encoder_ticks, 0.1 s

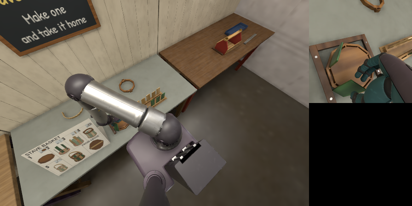R joints -31 72 4 98 107 -26 -22, 429 187 113, -16 23 -96, 56 -78 -27, 28, tips 16 26 124, 24 68 125, 6 69 125, -10 40 66, -22 39 59. Torso joints 966. Base. Camera -6 116 1033, 37 -29 -88, -61 -79 0
1696,2869,2088,3168,3263,1757,1797,28,16,26,124,24,68,125,6,69,125,-10,40,66,-22,39,59,966,0,0,2048

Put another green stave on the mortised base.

1688,2890,2085,3153,3255,1763,1814,28,15,26,124,23,69,126,6,68,125,-10,40,66,-21,39,60,966,0,0,2048
